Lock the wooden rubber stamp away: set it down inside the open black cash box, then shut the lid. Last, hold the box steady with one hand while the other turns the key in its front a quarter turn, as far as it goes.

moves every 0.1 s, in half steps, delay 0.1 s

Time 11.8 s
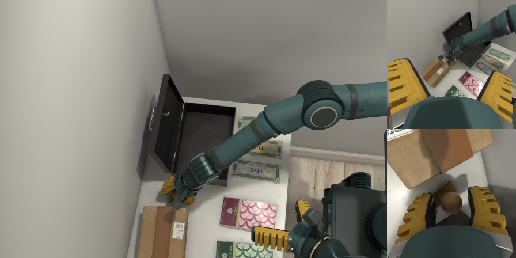C566 R463829343453588492416458536044e557746370 L524735300439545565579535550087e622666255

hold
hold
hold
hold
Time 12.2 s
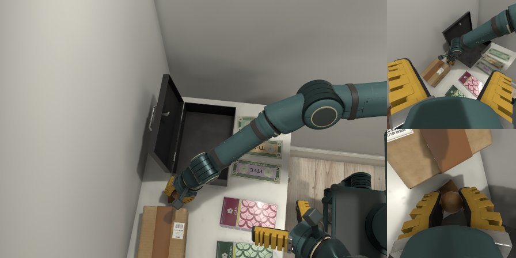C566 R463828343453588492416458536024e557745371 L524735300439545565579535550087e622666255

hold
R504486502
R510466503
R514436503500500502490
R522418504e513412509
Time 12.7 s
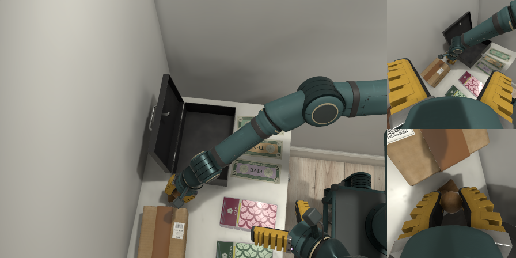C566 R464825343452588492417458536024e557741372 L524735300439545565579535550087e622666255

R529410510e521402514
R536418523e526408526
R536448553e526428544
R535480586e519452559
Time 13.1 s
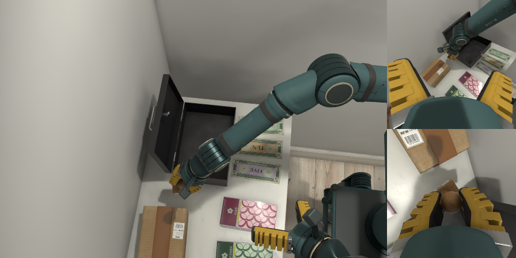C566 R471806347452587492417457536024e563717378 L524735300439545566579535550087e622666255

R530500598e517470569
R526500600e520476571
R528500600e520482571
R528500600e524486572
